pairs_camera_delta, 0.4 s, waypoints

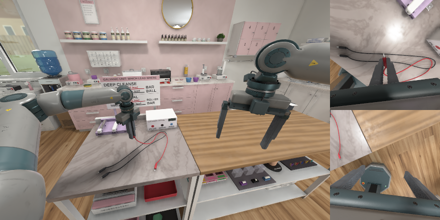R 264 101 387, 0 89 46, 93 17 -33, 128. L -191 151 646, 1 89 46, 45 -41 79, 11. Base. Camera 548, 0 -89 -46

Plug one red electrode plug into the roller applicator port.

R: position x=+0 y=+0 z=+0 | L: position x=-48 y=-24 z=+47 rotation rx=+0.2 ry=+29.2 rz=+15.6 grip=-11 | base forward=+0 left=+0 turn_left=+0.0
